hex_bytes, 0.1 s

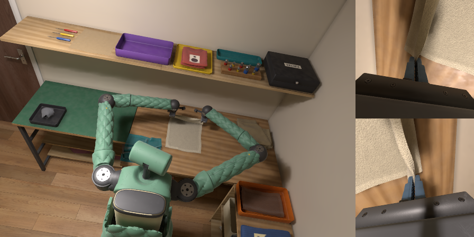R 427 1448 1353, 4 92 39, 10 -39 92, 4. L 164 1448 1380, 4 92 39, -9 39 -92, 4. Base. Camera 1547, 11 73 68, 99 -15 0

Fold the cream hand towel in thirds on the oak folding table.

80578E80A800800800FC880487B815800800800F95800800800
